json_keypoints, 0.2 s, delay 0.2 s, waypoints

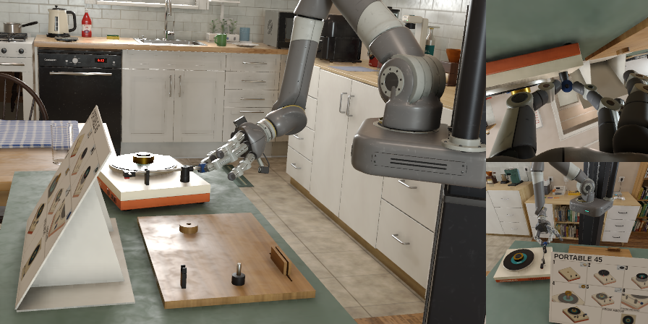R 535 -5 88, 58 71 -41, -66 70 27, 19, tips 0 -22 176, 30 106 170, 0 20 178, -30 107 170. Camera 40 1506 517, 25 -93 -25, -96 -27 6
{"arm": {"points": [465.4, -89.9, 137.6, 547.7, -18.9, 83.1, 521.7, 8.6, 93.9], "thumb": [0.0, -22.5, 175.7], "index": [30.3, 106.4, 169.7], "middle": [0.0, 20.1, 177.8], "ring": [-30.3, 106.6, 169.8]}}

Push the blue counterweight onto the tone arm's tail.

{"arm": {"points": [480.6, -76.9, 138.1, 557.5, -0.6, 85.3, 542.1, 15.8, 91.7], "thumb": [0.0, -19.2, 174.6], "index": [30.3, 106.1, 170.2], "middle": [0.0, 14.5, 175.7], "ring": [-30.3, 106.1, 170.2]}}
